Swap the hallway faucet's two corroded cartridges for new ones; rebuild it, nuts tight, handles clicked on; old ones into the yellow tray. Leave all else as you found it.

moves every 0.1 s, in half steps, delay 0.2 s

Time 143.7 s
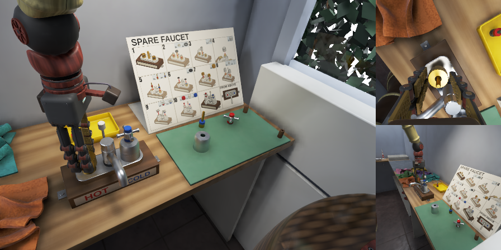C539 R454598334500600500474500597046e505443297

R503496500500386500500
R503496500502392501500
R504496498502430501500
R503496497
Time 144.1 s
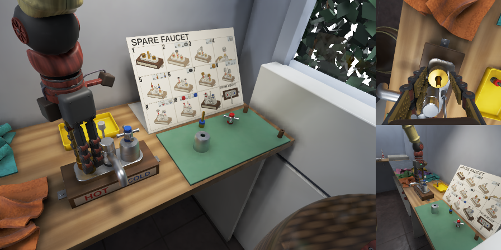C539 R454598334500600500413500549046e505443298

hold
hold
hold
hold
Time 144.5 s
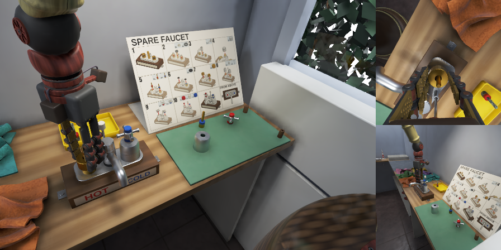C539 R454598334500600500407500538040e505442297

R503496497500544500490
R503496497500590500500
R503496497500612500500
R503496497499614502500
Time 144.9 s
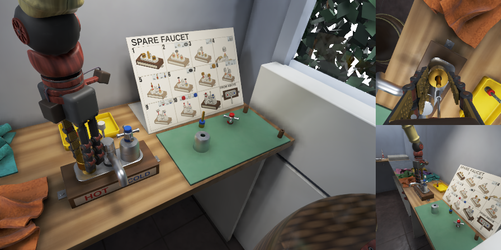C539 R454598334500600500423500563039e505442297

R503496497499616502500
R503496497499616502510
R503496497499616502507
R501496498499608502500
